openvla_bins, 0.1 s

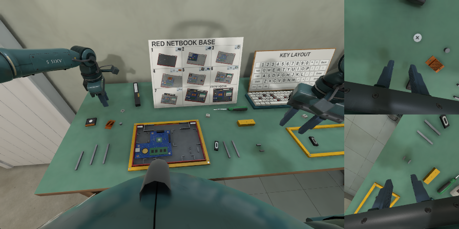R 365 33 409, 0 67 74, -80 -44 40, 39. L -306 -62 621, 0 66 75, 29 72 -63, 33. Base. Head -5 48. Camera 1300, 0 -67 -74

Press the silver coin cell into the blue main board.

128 128 128 128 128 128 91 145 130 128 127 131 131 86 128 128 128 128 128
